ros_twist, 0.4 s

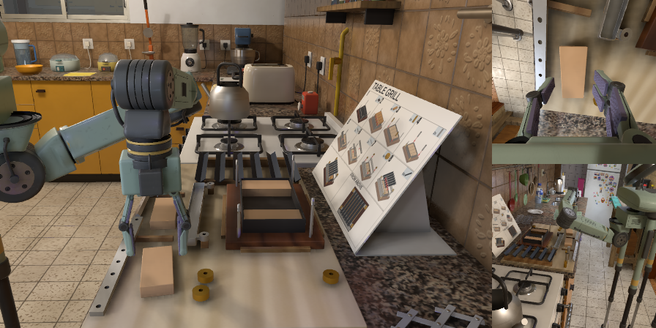R 492 -289 70, 0 0 -100, 100 -6 0, 66. Base. Camera 481 -860 401, 25 91 -34, 97 -26 1

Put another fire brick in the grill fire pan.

twist: {linear: {x: -0.002, y: -0.001, z: -0.020}, angular: {x: 0.00, y: 0.00, z: -0.01}}
gripper: {position: 0.066}
cmd_vel: {linear: {x: 0.000, y: 0.000}, angular: {z: 0.000}}
